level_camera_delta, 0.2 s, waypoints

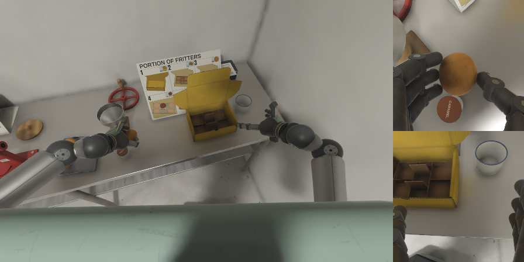R 251 616 417, -30 65 70, 93 5 36, 126, tips 0 -75 145, 23 74 147, 0 74 147, -23 74 147. L -297 664 367, 8 79 60, 86 26 -45, 44, tips 0 31 145, 23 -28 146, 0 -31 147, -23 -27 146. Base. Camera 1614, 0 86 51, 100 0 0

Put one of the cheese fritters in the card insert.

R500500500500500500500 L550497519499506500485t500495499i500501500m500506499r500501500 B500500500
